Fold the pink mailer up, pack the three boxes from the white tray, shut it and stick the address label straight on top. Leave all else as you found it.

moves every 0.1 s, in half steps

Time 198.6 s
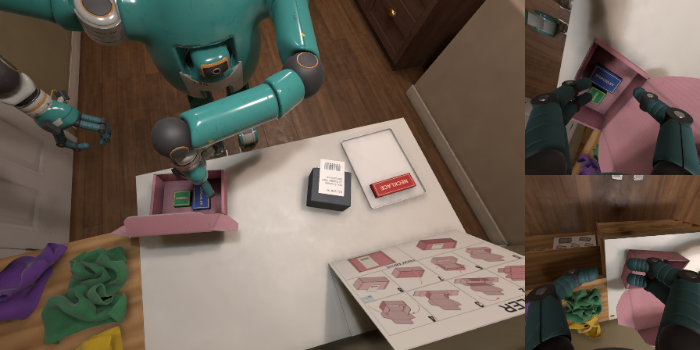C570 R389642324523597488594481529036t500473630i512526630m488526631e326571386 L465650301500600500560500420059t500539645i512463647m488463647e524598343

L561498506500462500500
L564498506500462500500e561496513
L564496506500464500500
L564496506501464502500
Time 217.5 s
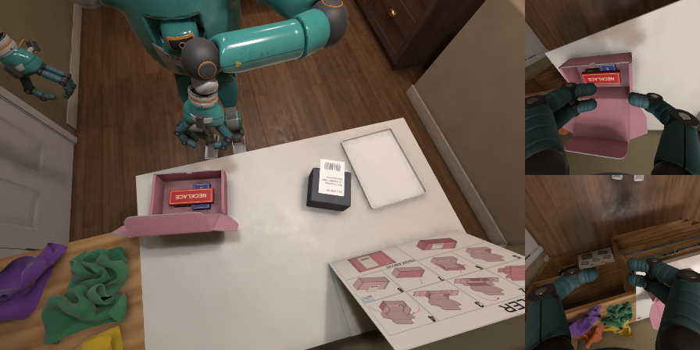C570 R353642364521597485597481513036t500473630i512526630m488526631e301571435 L465637321484596476598513487040t500529630i512472631m488472630e538591374

R517498469496494498500i500501500 L524502474493508509500
R530498448494490494500 L542504457489514513500
R538496431492488491500 L555502444487520517500
R544496421489486490500 L564502435483522519500
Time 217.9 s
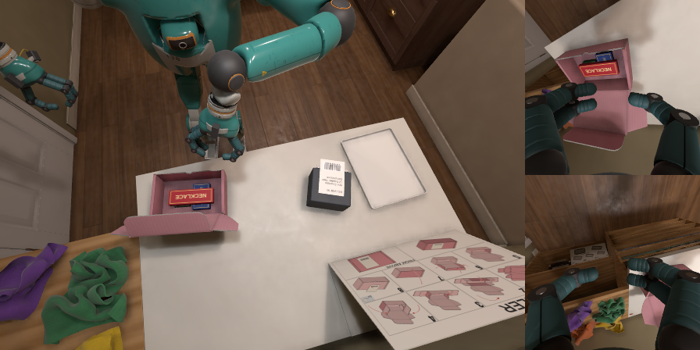C570 R359642353526595483595477520036t500473630i512526630m488526631e300575424 L473638313472592472595521476040t500529630i512472631m488472630e545595378

R548496416488486488500t500499500m500501500 L568502430480524521500
R550496415488486488500 L568504430481526523500
R549496413488486491500 L568504430483524522500
R547496414488486491500 L560504437483522519500
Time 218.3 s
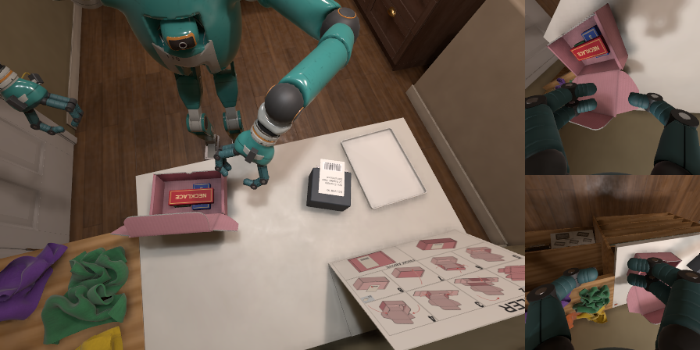C570 R369641334536591478590472532037t500472630i512526630m488527631e302583406 L487638297452581467584532456040t500529630i512472631m488472630e549603382

R547496414488484488500i500501500 L550504447484520516500
R547496414488484488500e531528426 L534502464490514511500
R547496414488486488500e534524431 L518502480493506504500
R548494416487486489500 Le499496498
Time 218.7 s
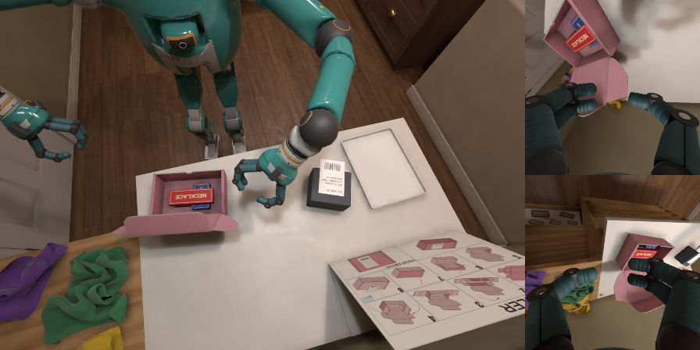C570 R380640315546586476583468545038t500472630i512527630m488527631e308590389 L495638288441574467576535445040t500529630i512472631m488472630e547607380

R548496416487486489500t500499500m500501500 L502500499500500500500
R547494414487486489500
R547500414489486490500
R547496414489486490500 L500502500
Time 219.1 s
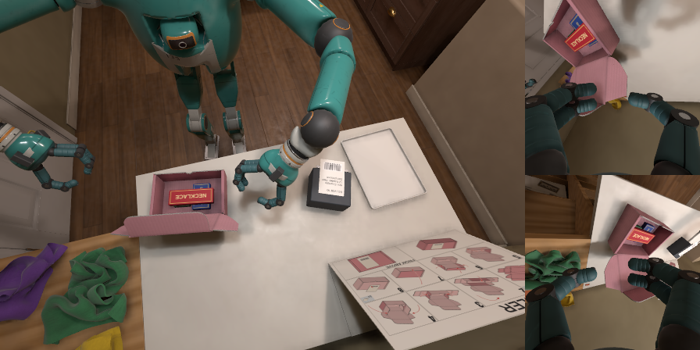C570 R391639296556579475574466557039t500471630i512527630m488528631e319597374 L495639288441574467576535445040t500529630i512472631m488472630e547607380

R546494420489486490500
R536498435490490492500
R526498453491494493500
R513498474
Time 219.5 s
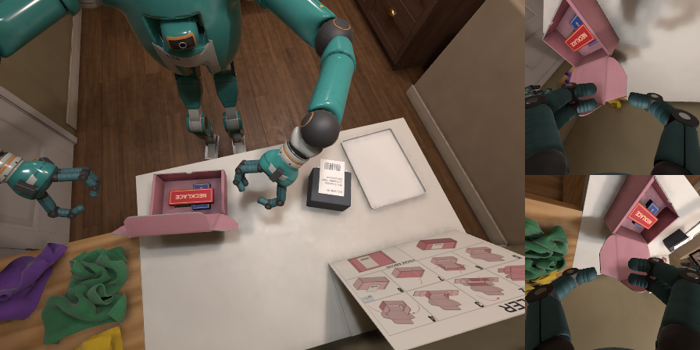C570 R399638282563574476567465566039t500471630i512527630m488528631e332602364 L495639288441574467576535445040t500529630i512472631m488472630e547607380

hold
R500500500500500500500
hold
R500500500
hold
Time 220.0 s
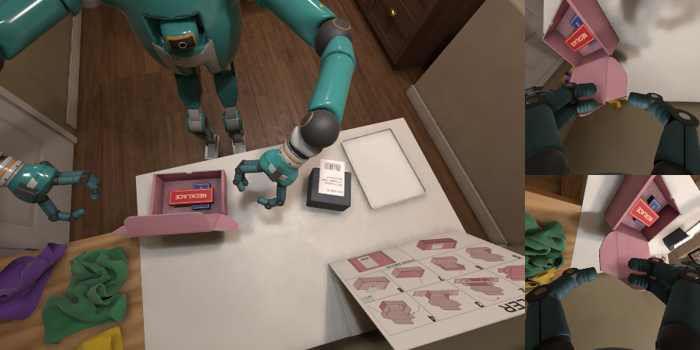C570 R400638281563574476566465566039t500471630i512527630m488528631e333603363 L495639288441574467576535445040t500529630i512472631m488472630e547607380

hold
hold
R499498498
hold
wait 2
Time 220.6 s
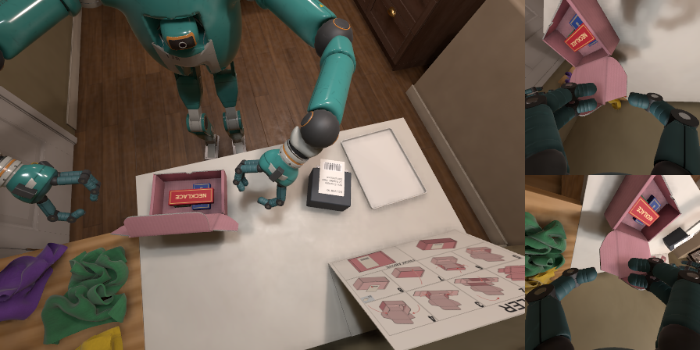C570 R400638281563574476566465566039t500471630i512527630m488528631e333602363 L495639288441574467576535445040t500529630i512472631m488472630e547607380

R505508493 L493506492t500504500i500496500m500496500
R512520481 L486516480
R517532467500498500500 L482526466498502501500i500496500
R520538456499498498500 L481534456498504501500
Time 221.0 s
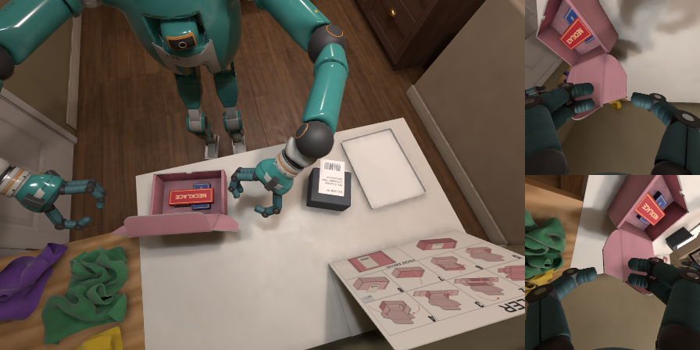C570 R403643276563574476566465567039t500471630i512527630m488528631e338605360 L492643283441573467575535444047t500533630i512469631m488469630e543608376

R524536454499498498500 L480536449
R525532460 L480536449500502500500
R533528474 L471532459499498498500
R542526485499506503500e536502486 L459530470501494497500
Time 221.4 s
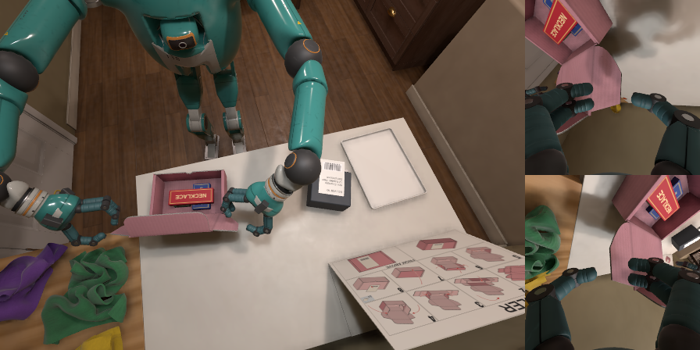C570 R409650268564573477565465567039t500471630i512527630m488528631e352608355 L486650273441573467575535443048t500533630i512468631m488468630e528611368

R552518493501512506500 L452522482503488494500i500501500
R554514501503518510500 L448514491505482493500t500501501i500501500
R543508507506526510500 L459504501507474491500t500498500i500502500m500502500
R528502509508530509500 L473500509507470491500t500494499i500505499m500505499e523482507
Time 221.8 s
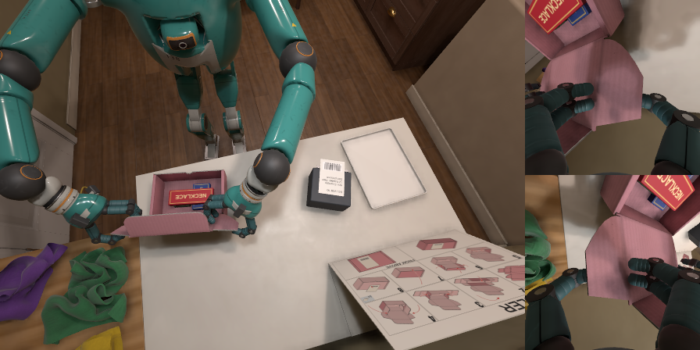C570 R419652268554578470577468555039t500471630i512527630m488528631e356607354 L477653272451578462585532457046t500532630i512469631m488469630e524611366

R513496511507534508500 L487494513508466493500t500491497i500507498m500507498
R504496511506536506500 L494494513509464495500t500489495i500510497m500510497
R500496512507536505500 L497494511508464498500t500494498i500505499m500506499
R500496512509536504500 L499494510508462498500t500496499i500503500m500505500
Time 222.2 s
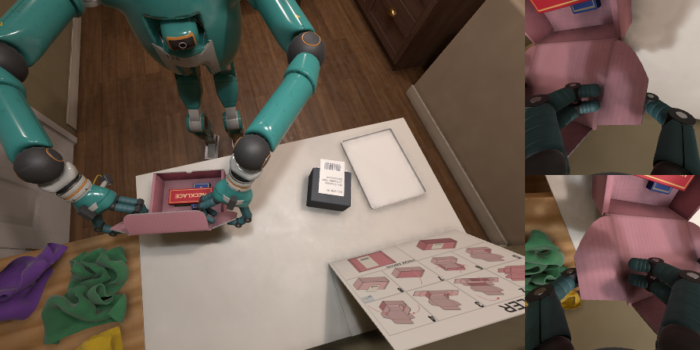C570 R420651270541582461590469531040t500471630i512527630m488528631e353601354 L476652274465582455594531483029t500524627i512478628m488477628e529606368

R502494511509538504500e503466501 L499492510508462498500t500500501i500499501m500501501
R501494509506538503500t500501499m500499500 L499494510508462498500t500502501i500497501m500498501
R502496508505538501500t500502499 L499494510507462500500t500504501i500495502m500496502
R501496506506538499500 L496494509506462503500t500502501i500498502m500498502
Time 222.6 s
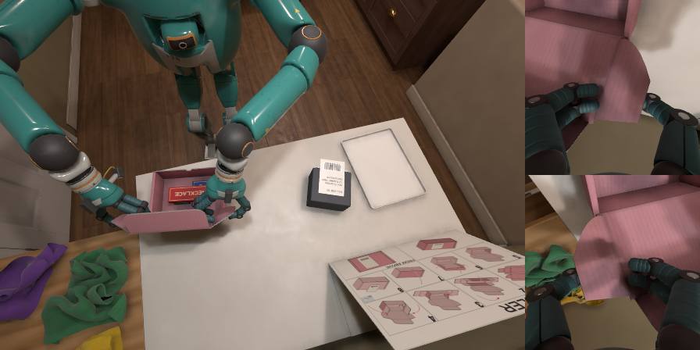C570 R420650272528585454595470503039t500471630i512527630m488528631e354595354 L476651276479585451595530512035t500527630i512475630m488476629e529602368

R501496506506536499500t500505498i500497499m500497499 L498494508505464504500m500498502
R501494506506532499500t500508497i500494498m500494498 L497494506504468502500t500498500i500503500m500499501
R503496510505524501500t500510496i500492497m500492497 L495494507504476500500t500494498i500502499m500502500
R506496510506514503500t500506498i500496499m500495499 L492496510508486498500t500490496i500505498m500506498
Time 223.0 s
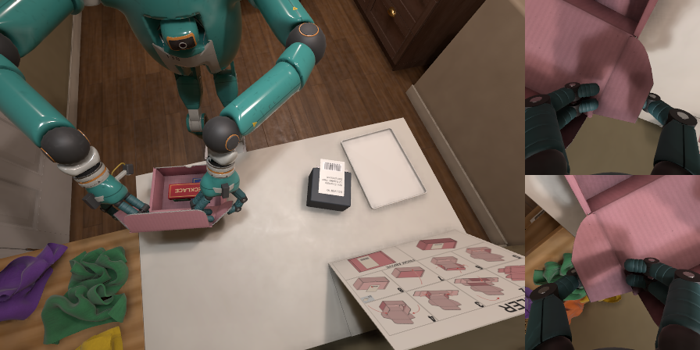C570 R420650273518586453594470482028t500477628i512521628m488524629e356593354 L475650278489586451590530532033t500526630i512476630m488474631e527600367

R508496509506504503500t500505498i500497499m500495498 L492496510508496498500t500488495i500506497m500509496
R508496509507498505500m500495499 L491498508507502496500m500509496
R508498509509492507500t500506498i500496500m500492498 L491498508509508495500i500504499m500508498
R510498508509486507500t500507498i500496500 L490498506510514494500t500495499i500503500
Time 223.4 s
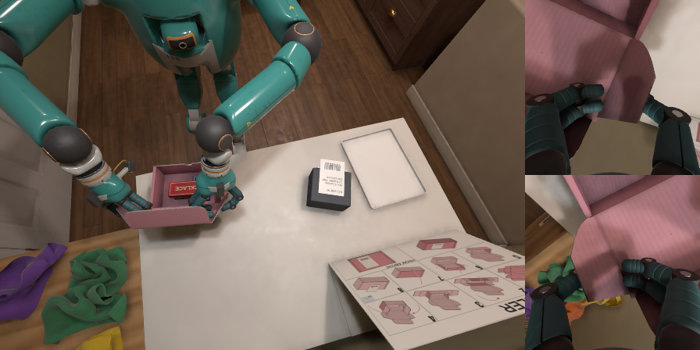C570 R421649275516590458595475483022t500480627i512518628m488520628e359592353 L474649280490589456592525530019t500518627i512482628m488481628e525599366

R511500507510482508500t500507498i500495500m500494499 L487500505512518493500t500495499i500503500m500505499
R513500506511478510500t500507498m500495500 L486500504512522493500t500494499i500503500m500505499
R512500505511478507500t500507498i500496500m500496500 L488500503512522493500t500493498i500504500
R509500504511480507500t500507498i500496500m500496500 L490500503512520493500t500493497i500504499m500503500
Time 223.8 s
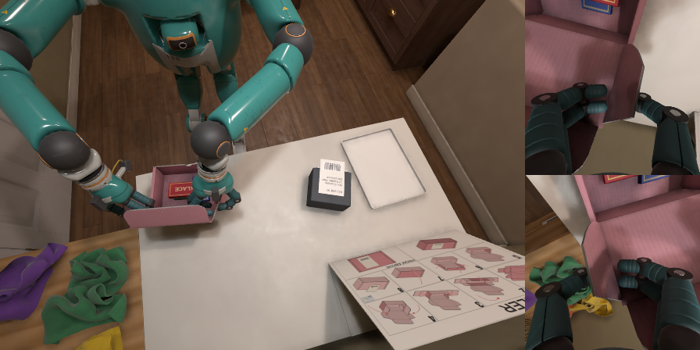C570 R423649277516594468598482496011t500485627i512513628m488513628e364592352 L472649281489594466597518518011t500514627i512486628m488487627e520598364

R505502501510482506500t500507498i500496499m500496499 L492502502511518496500t500493497i500504499m500503500
R504500500509484504500t500507498i500496499m500496499 L496502500510516497500t500493497i500503499m500504500
R503502501506488503500t500507497i500496499m500496499 L497500499508512498500i500503500
R503502501504492502500t500507498i500496500m500496500 L497500499506508499500t500494498i500503500m500503500
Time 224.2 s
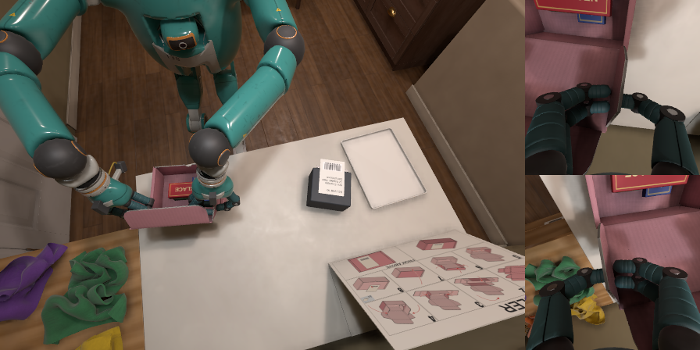C570 R423650277516596476599485505003t500489627i512509627m488509627e369594351 L472650281489596474599514510003t500510626i512490627m488490627e515598362

R503500501504496502500t500506498i500497500 Lt500494498i500503500m500503500
Rt500506498i500497500m500496500 Lt500493498i500503500m500504500
Rt500507497i500497500m500495499 Lt500493497i500503500m500505499
R503500501t500508496i500497500m500494498 Lt500493497i500503500m500506498
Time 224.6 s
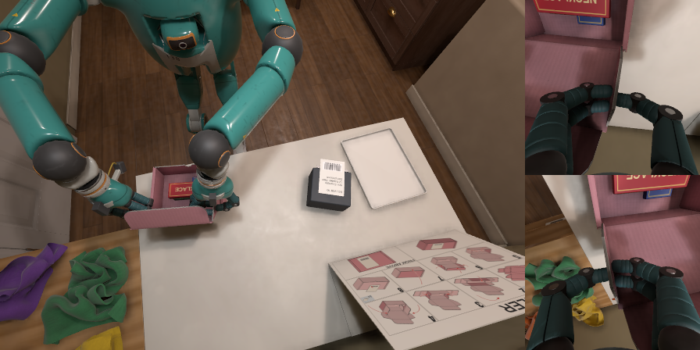C570 R423650277515596477599486506000t500490628i512506628m488509629e371594351 L472650281489596475599514509000t500509628i512493628m488491629e514598362

Ri500497499 Lt500492496m500507497
Rt500508495i500496499m500493497 Li500503499
Rt500509495 Li500504499
Lt500492495m500507496
R502500503497500499500 L497500502498500501500
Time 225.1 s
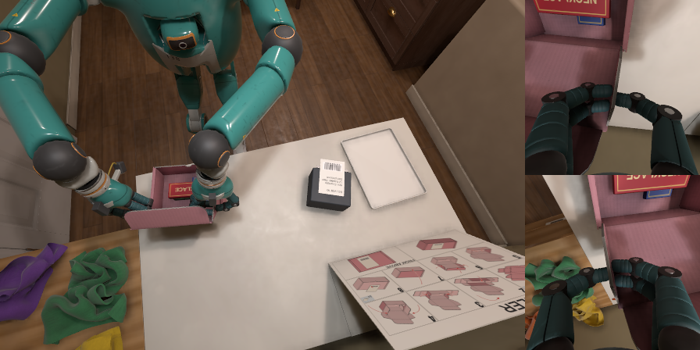C570 R423650277515596477599486506000t500491629i512506629m488508629e371594351 L472650281489596475599514509000t500508628i512493628m488491629e514598362

R503500510492498498500m500493496e472488503 L494500510491500501500e526492508
R504502519483498498500 L492502518483500498500
R504504530473500497500 L488506528474498499500
R504508535467500496500 L487508533467498499500
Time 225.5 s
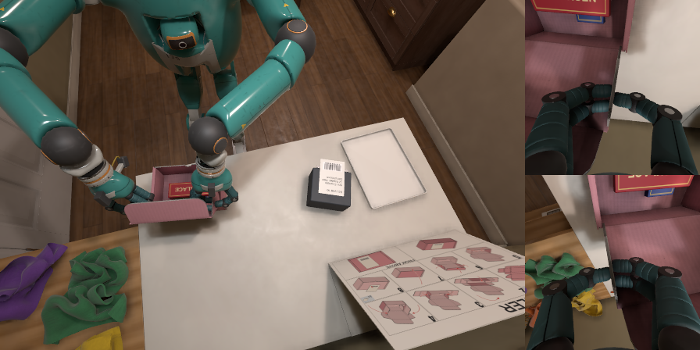C570 R423649280515592465599487508000t500491629i512506629m488508629e361590353 L472649284490592463599514508000t500508628i512493629m488491629e523597365

R502510536465500495500 L489510532464500498500
R502514531465500495500 L489514529464500498500
R501516530465498495500 L493516527464500498500
R501520530465498495500 L493518527464500498500
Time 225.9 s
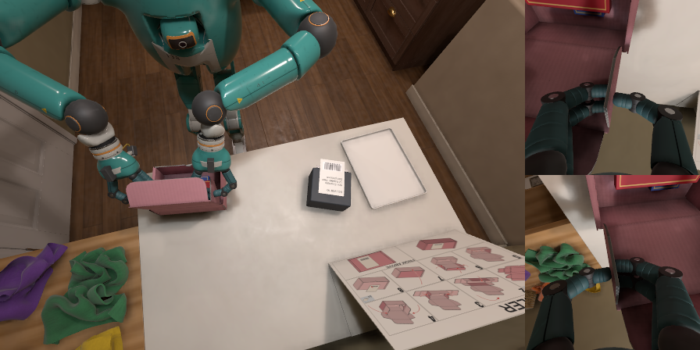C570 R423649286518578441598487512000t500491628i512507629m488508629e348588357 L471649290493579439599513505000t500508627i512492629m488492629e535597371

R501522530465500495500 L492520526464500498500
R500524528465500495500 L494522525464502498500
R502526527465498495500 L493524523463502496500
R499526526463498496500e485546502 L494524525463502496500
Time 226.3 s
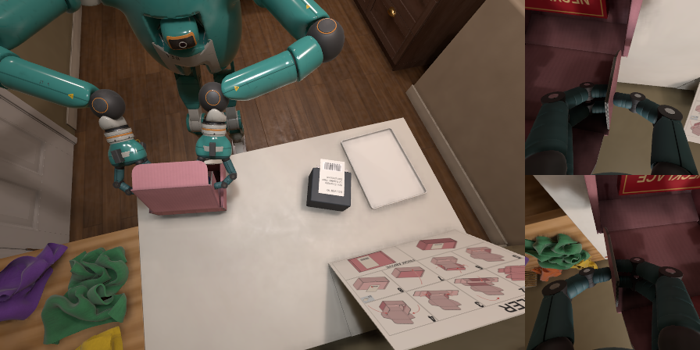C570 R422651292520559422598489516000t500491629i512507629m488507628e342595359 L470651296494559419599511501000t500509628i512492629m488492628e540604374

R498526529463500496500 L494524529461502497500e511548510
R499530531463498496500 L493528532463502496500
R499534531461498497500 L492532530463502496500i500505497m500505499
R498540529464498498500 L494536529465502495500
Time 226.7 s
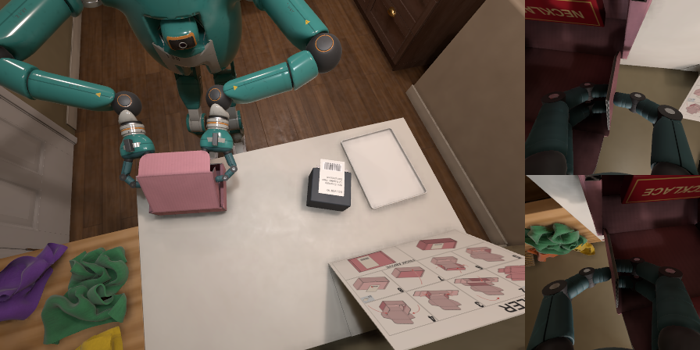C570 R422655298521533408598493520000t500491629i512507629m488507628e341607359 L469655302495534406600508498000t500509628i512492629m488492628e542615376

R499540526469498499500i500494497m500495499 L494536525469502495500
R500534521477498500500 L495530519476502495500
R501524513487498498500 L494520513486502496500
R501516506495498499500 L494510506495502499500
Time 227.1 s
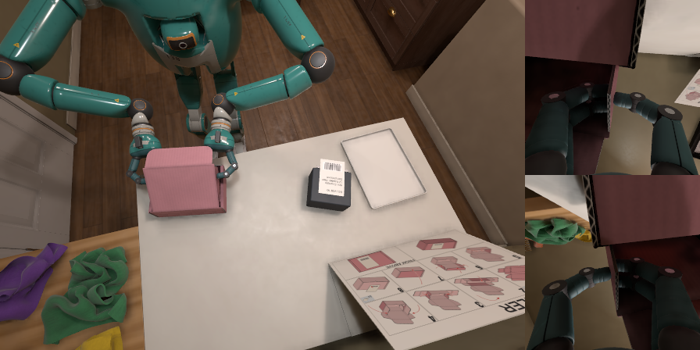C570 R422660302522516404598496522000t500491629i512507630m488507628e341617360 L469660306495516401600504496000t500509628i512492629m488493628e541625378

L495506503498502501500
hold
hold
Rt500507496i500495496m500496499
Rt500502499i500498499m500499500
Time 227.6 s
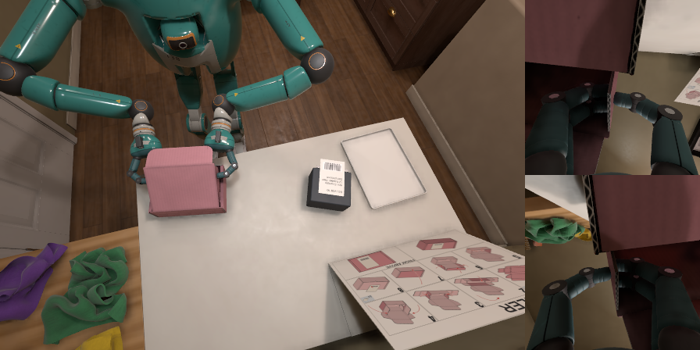C570 R422660302522515404597496522000t500491629i512507630m488507628e342618360 L469660307495515401600504495000t500509629i512492629m488493628e541626379

Rt500499500i500501500m500501500
Rt500498500i500502500m500502500
Rt500497500i500504500m500503500
Rt500496500i500505500m500505500
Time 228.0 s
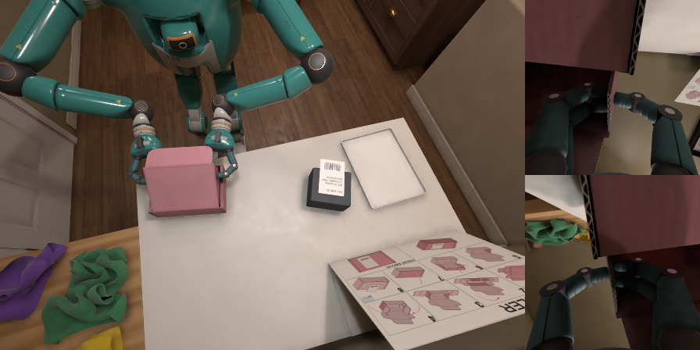C570 R422661302523516404597496522005t500487629i512509630m488510629e342618360 L469660307495515401600504495000t500509629i512492629m488493628e541626378

Rt500488500i500513500m500513501
Rt500478499i500520500m500520501
Rt500478505i500525510m500526513
Rt500481513i500526516m500528517
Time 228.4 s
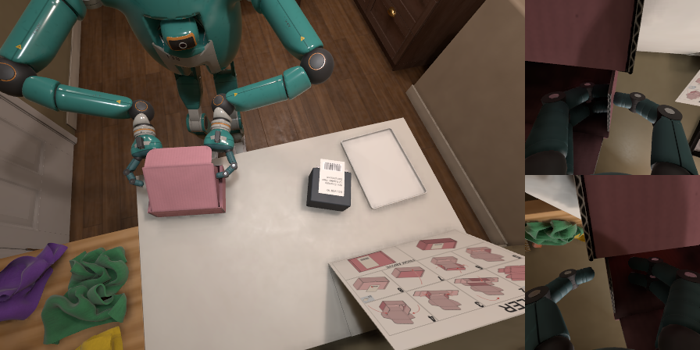C570 R422661302523516404597496522051t500465632i512533637m488534638e342618360 L468660307495515401600504495000t500509629i512492629m488492629e541626378

Rt500480514i500525513m500521512
Rt500485510m500513505 Lt500491494i500506496m500504499
Rm500507502
Rm500504501
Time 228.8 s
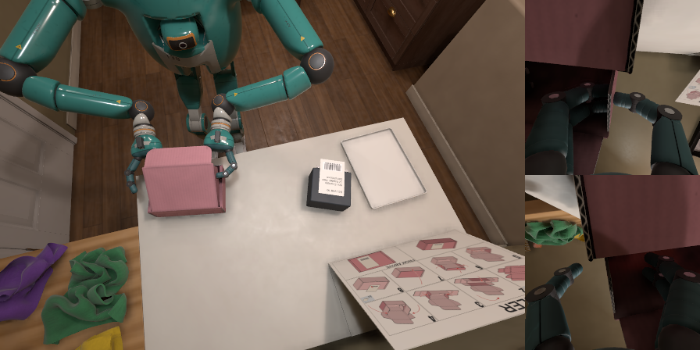C570 R422661302523516404597496522088t500447645i512552646m488552647e342618360 L468660307495515401600504495000t500508629i512493629m488492629e541626378

R500500500 L500504500
Rt500499500
hold
R499500503t500499500
R499500510
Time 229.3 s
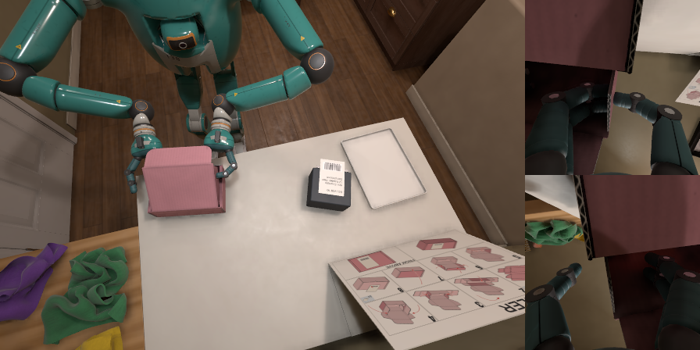C570 R422661303523516404597496522089t500446646i512553646m488553647e342618360 L468660307494515401600504495000t500508628i512492629m488492629e541626378

R494500522e498496501
R492500535
R492498546
R488498555
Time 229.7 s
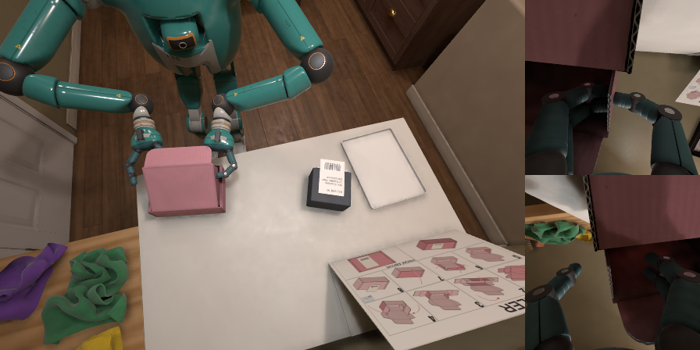C570 R421661310523516404597496523090t500446646i512553646m488553647e340619361 L468660307494515401600504495000t500508628i512493629m488492629e541626378

R478494553504496500500
R465492544510492497500
R448488526516486495500e426446536
R433484509522480494500e407420559
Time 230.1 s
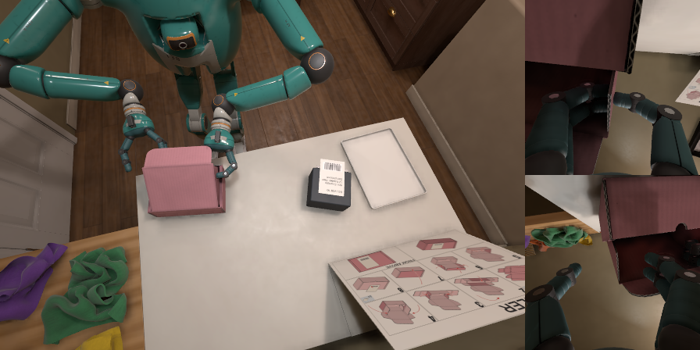C570 R413659319529522407596492528090t500446646i512553646m488553647e329614366 L468660307494515401600504495000t500508628i512493629m488492629e541626378

R428482496525478492500e402408578
R435482487527476491500
R454486476527476491500
R473488465527474491500
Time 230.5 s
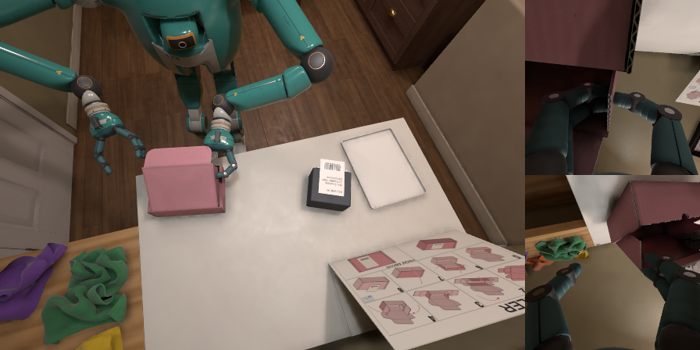C570 R400656317546537419589480541090t500446646i512553646m488553647e312596383 L468660307494515401600504495000t500508629i512493629m488492629e540626379

R491488457528474493500
R503490450530474492500
R508490447529474490500
R509490448527476491500
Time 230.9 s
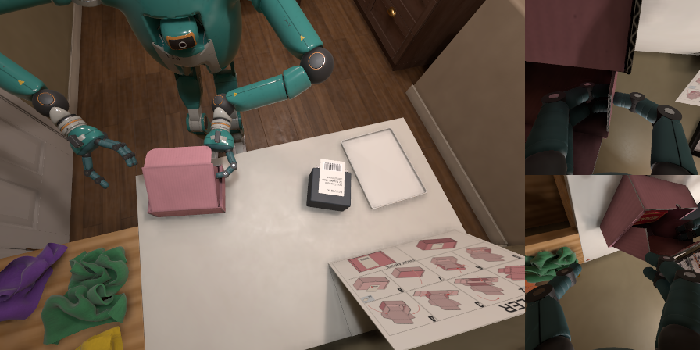C570 R399654307562549439578464551090t500446646i512553646m488553647e312588384 L468660307494515401600504495000t500508628i512493629m488492629e540626379

R509490448527476491500
R511494447527474491500
R517502450528474493500
R528510453528476493500
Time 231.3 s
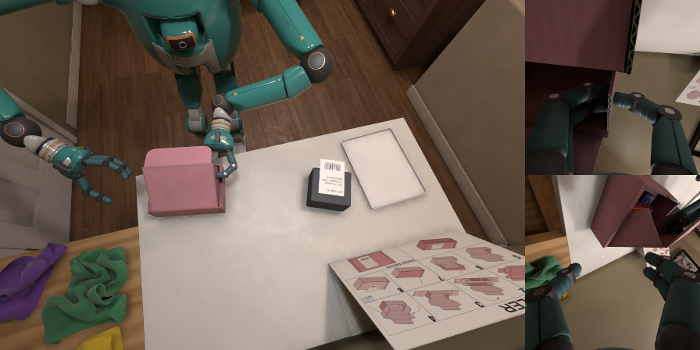C570 R402653296575554463565448556090t500446646i512553646m488553647e324584373 L468660307495515401600504495000t500508628i512493629m488492629e540626379

R539518456528476493500
R546524459527476491500
R548524463525478492500
R548522467522480494500 Li500506495m500504500
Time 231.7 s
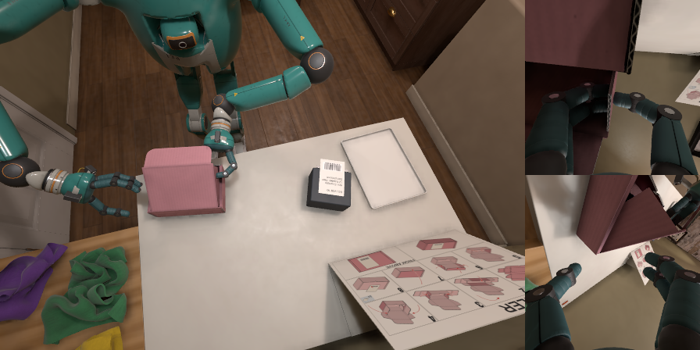C570 R412657288583555489552433554090t500446646i512553646m488553647e342593359 L468660307495515401600504495000t500508628i512493629m488492629e540626379

R550518475516486495500
R552516486511490496500
R552510497
R551508505502500499500
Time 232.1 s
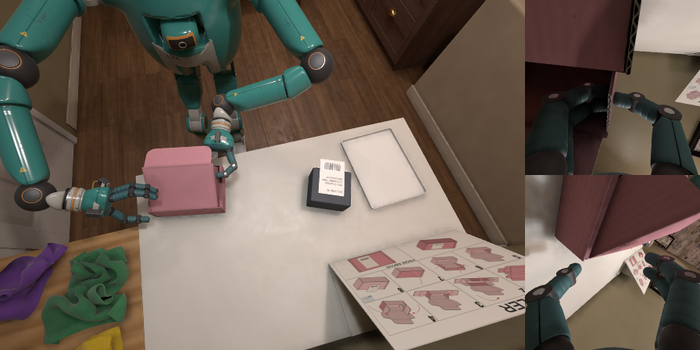C570 R424661285585553501545427551090t500446646i512553646m488553647e358604353 L468660307495515401600504495000t500508628i512492629m488492630e540626379

R542504505
R531506505
R515504503
hold
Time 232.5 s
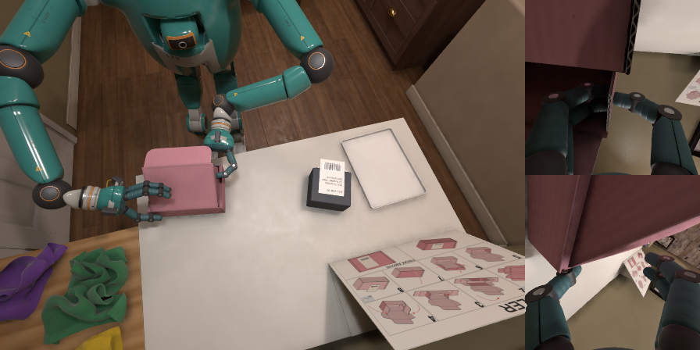C570 R431662286585553501545427551090t500446646i512553646m488553647e361603352 L468660307494515401600504495000t500508628i512492629m488491630e540626379

Li500506496m500505497
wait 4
R500502500
hold
hold
hold
R498504501t500501500i500499500m500499500
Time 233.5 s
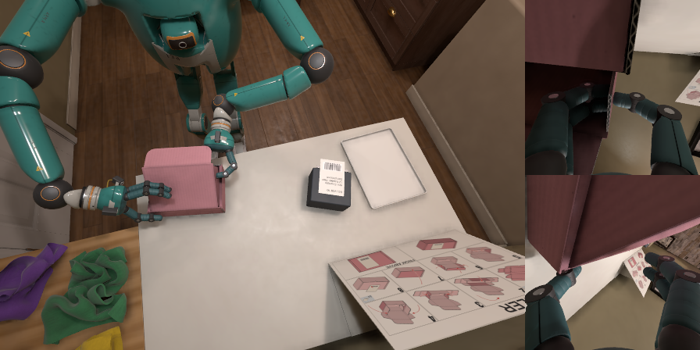C570 R431662286585553501545427551090t500446646i512553646m488553647e361603352 L468660307495515401600504495000t500508628i512492629m488491630e540626379

R497506502
R496510505498498501500
R497512506m500499500
R496510505
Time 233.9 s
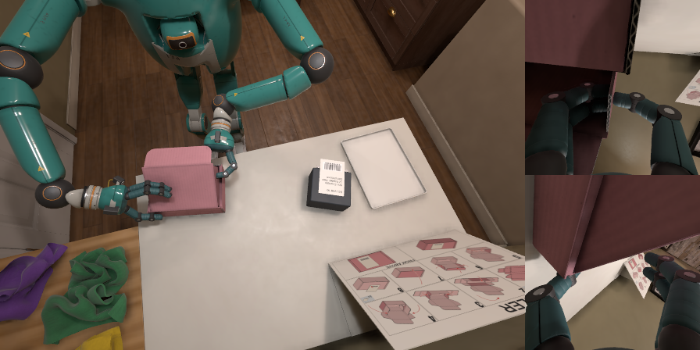C570 R430664288585553501545427552088t500447646i512552646m488552647e360604353 L468660307495515401600504495000t500508628i512492629m488491630e540626379

R497504502
R498502501
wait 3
Lt500496497i500503498m500503499
Lt500499500i500501500m500501500
Rt500501500 Lt500502500i500499500m500499500
Lt500503500i500497500m500497500
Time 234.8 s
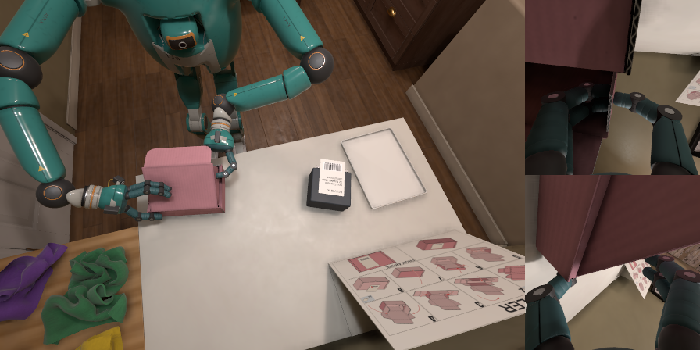C570 R430665288585553501545427552088t500447646i512552646m488552647e359604353 L468661307494515401600504495000t500509629i512492629m488491630e540626379

Lt500504500i500496500m500496500
Lt500509500i500492500m500492500
Lt500516501i500484501m500484500
Lt500520502i500481501m500481500
